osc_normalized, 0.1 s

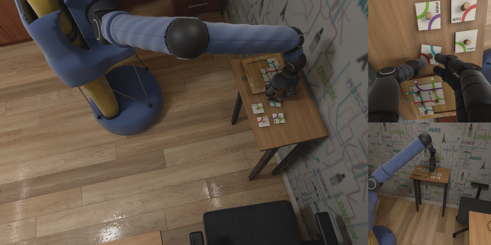R 627 -774 835, 1 0 -100, -86 51 -1, 17, tips 0 -20 176, 15 19 178, -15 19 178. Base. Camera 6 -1180 1994, 14 38 -91, 89 -45 -5

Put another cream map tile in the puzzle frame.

[-0.003, -0.002, -0.023, 0.000, 0.000, 0.000, 0.78, 0.000, 0.000, 0.000, 0.000, 0.000, 0.000, 0.000, 0.000, 0.000, 0.000, 0.000, 0.000]
